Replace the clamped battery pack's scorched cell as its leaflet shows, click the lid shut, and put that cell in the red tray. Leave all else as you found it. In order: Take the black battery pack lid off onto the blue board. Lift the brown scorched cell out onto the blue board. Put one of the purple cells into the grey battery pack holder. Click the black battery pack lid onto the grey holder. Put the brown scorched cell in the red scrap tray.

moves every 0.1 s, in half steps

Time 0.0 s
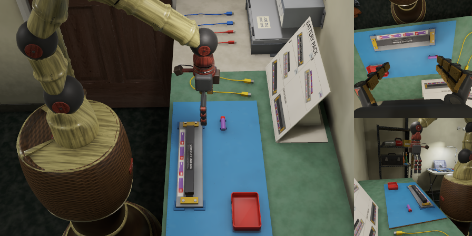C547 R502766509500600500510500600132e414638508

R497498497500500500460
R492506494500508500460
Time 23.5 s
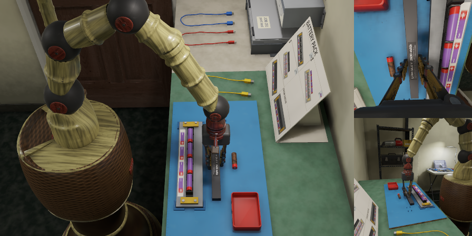C547 R510818492500600500400500503029e451662499

hold
hold
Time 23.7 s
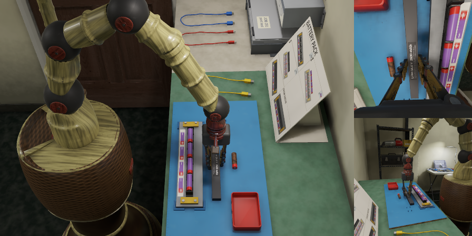C547 R510818492500600500400500503029e451662499

hold
R497484500
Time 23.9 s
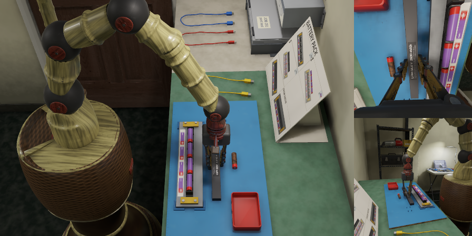C547 R510818492499600500400499503029e451662499

R496466499
R492448500
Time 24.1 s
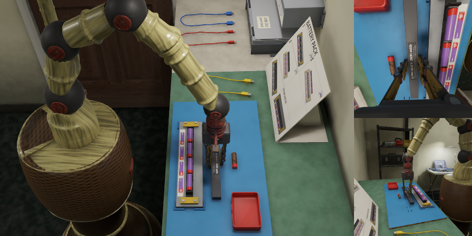C547 R510816492500600500400500504029e449660500

R484442501
R466452505
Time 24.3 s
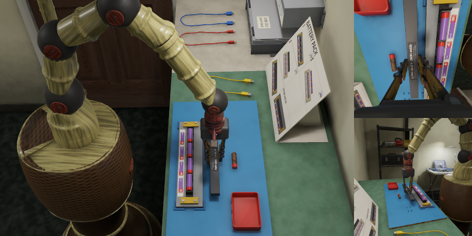C547 R509809492500600500400500504029e444656500

R448470507500500500500
R432486511
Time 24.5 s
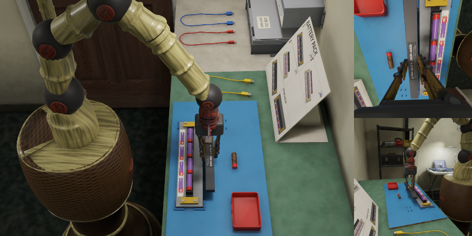C547 R503806493500600500400500504029e439653501

R429494511
R436498509
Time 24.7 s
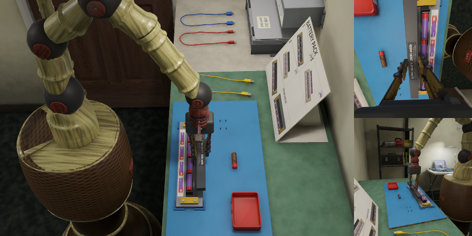C547 R496805494501600500400501503029e434650502

R449502508
R466506505
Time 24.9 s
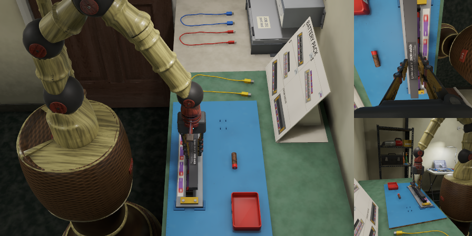C547 R491805495501600500400501503029e431649502

R482506501
R490504499
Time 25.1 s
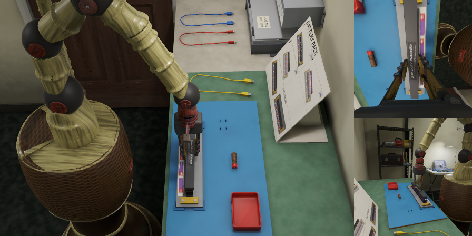C547 R488806496500600500400500503029e430649502

hold
hold
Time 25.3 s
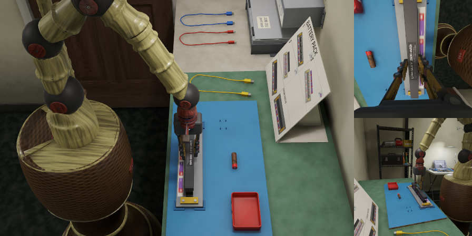C547 R488807496500600500400500504029e430649502

hold
R497506500
R497514500
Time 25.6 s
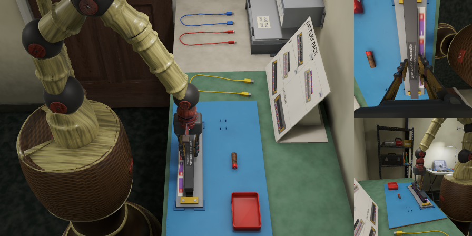C547 R488807496500600500400500504029e431650502

R499518499
R499514499
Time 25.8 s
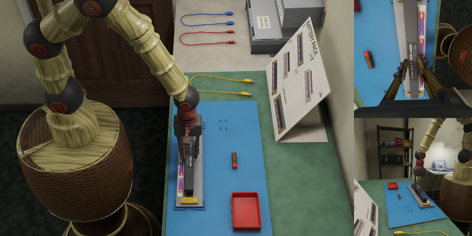C547 R488810496500600500400500503029e433651502

R499514499
R497512500
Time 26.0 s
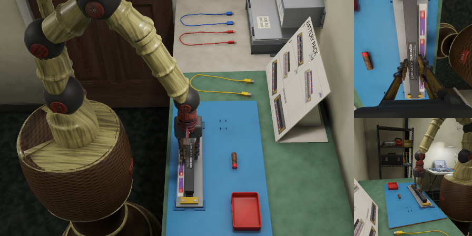C547 R488812496500600500400500504029e434652502

R497512500
R499514499
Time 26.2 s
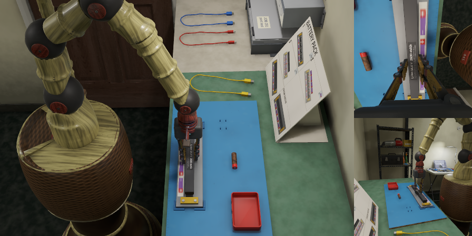C547 R488813496500600500400500504029e435653502

R497518497
R499520499
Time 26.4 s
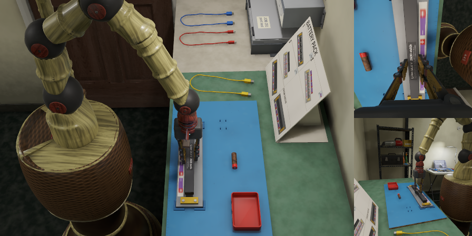C547 R488813496500600500400500504029e436653502

R499522499
hold
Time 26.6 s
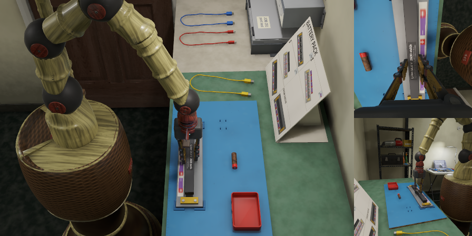C547 R488813496500600500400500504029e436653502

hold
R499514499
